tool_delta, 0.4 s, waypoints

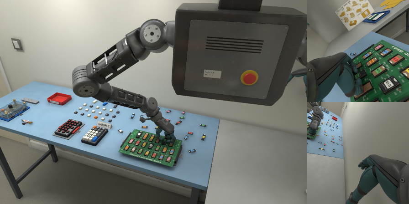R 693 496 941, 1 100 1, -60 0 80, 96, tips 15 -12 123, 21 106 124, 4 106 125, -13 107 122. L 73 783 887, -1 100 0, -94 -1 35, 11, tips 18 -28 107, 18 -64 108, 7 -44 68, -10 -41 60. Base. Camera 803, 1 52 85, 100 -1 0

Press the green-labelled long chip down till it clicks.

L500500489500500500499t500500500i500500500m500500505r500501506
